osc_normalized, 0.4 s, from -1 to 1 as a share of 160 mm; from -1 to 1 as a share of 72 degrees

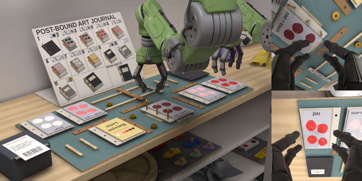R 398 -346 85, 0 0 -100, 0 100 0, 75, tips 18 -46 147, 18 45 147, -18 45 147, -18 -46 147. L 453 16 93, 0 -1 -100, 76 65 -1, 30, tips 18 22 147, 18 -24 147, -18 -25 147, -18 24 147. Base. Camera -495 939 626, 69 -62 -38, -67 -74 -2

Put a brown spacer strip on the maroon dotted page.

[0.000, 0.000, 0.000, 0.000, 0.000, 0.000, -0.19, 0.000, 0.000, 0.000, 0.000, 0.000, 0.000, 0.000, 0.000, 0.000, 0.000, 0.000, 0.000, 0.234, 0.117, -0.041, 0.004, -0.003, -0.447, 0.68, 0.000, -0.003, -0.001, 0.000, 0.008, -0.001, 0.000, 0.009, -0.006, 0.000, -0.009, -0.006, 0.000, 0.000, 0.000]
